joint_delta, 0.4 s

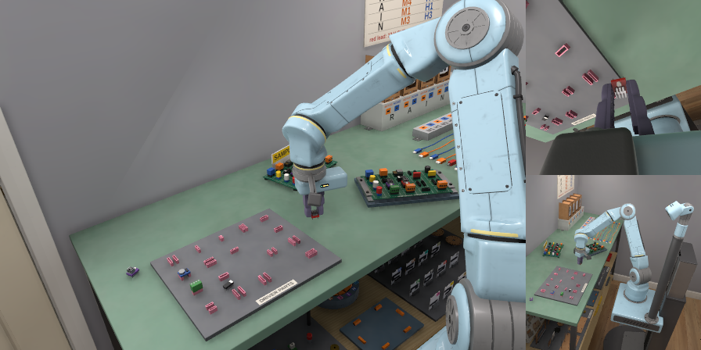R joints 48 29 59 118 -49 60 36, 477 -18 77, 1 0 -100, -37 -93 0, 16. Torso joints 437. Base. Camera -110 469 577, 75 -47 -47, -57 -82 -8

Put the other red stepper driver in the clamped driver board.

R540463432496563482712484 B500500500
